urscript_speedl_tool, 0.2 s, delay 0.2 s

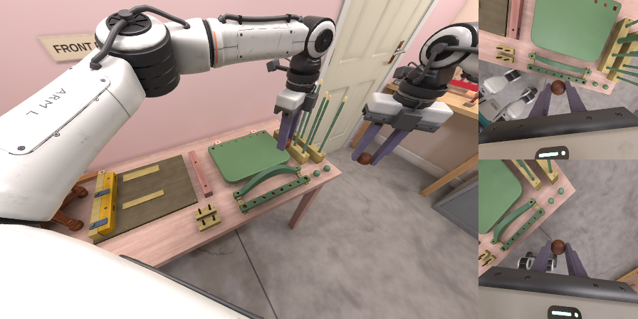R 352 317 316, 0 100 0, 92 0 -40, 35. L 140 315 381, 0 100 0, 63 0 77, 36. Base. Camera 1312, 0 72 70, 100 0 0

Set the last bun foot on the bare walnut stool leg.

speedl(in_tool([0.000, 0.000, 0.000, 0.00, 0.00, 0.00]), a=5) # right
rq_move(253) # right
speedl(in_tool([0.000, 0.000, 0.000, 0.00, 0.00, 0.00]), a=5) # left
rq_move(203) # left
set_base([-0.289, -0.004, 0.10])
